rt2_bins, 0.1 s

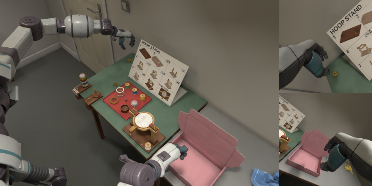R 666 -325 324, 34 3 -94, 88 34 33, 56, tips 21 20 153, 30 96 155, 6 96 154. L 805 655 188, 12 8 -99, -97 -18 -14, 40, tips 21 -28 153, 33 -88 154, 9 -88 154. Base. Camera 430 -628 1164, 22 62 -75, 93 -36 -3

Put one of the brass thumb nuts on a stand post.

0 128 128 128 128 128 128 136 128 128 128 128 128 128 128 128 128 129 136 112 123 132 137 168 128 128 128 128 128 128 128 128 128 128 128 128
